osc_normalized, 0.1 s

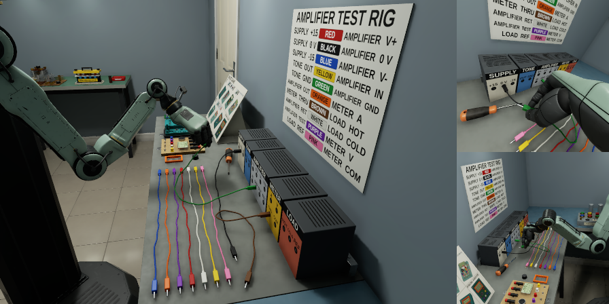R 385 480 135, 11 35 -93, 98 -20 5, 0, tips 19 44 148, 21 69 150, 8 54 76, -13 52 68. Base. Camera 944 -334 576, -44 78 -44, 87 49 1

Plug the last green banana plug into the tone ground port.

[0.080, -0.042, -0.005, 0.001, 0.008, -0.119, 1.00, 0.000, 0.000, 0.000, 0.000, 0.000, 0.000, 0.000, 0.000, 0.000, 0.000, 0.000, 0.000, 0.000, 0.000, 0.000]
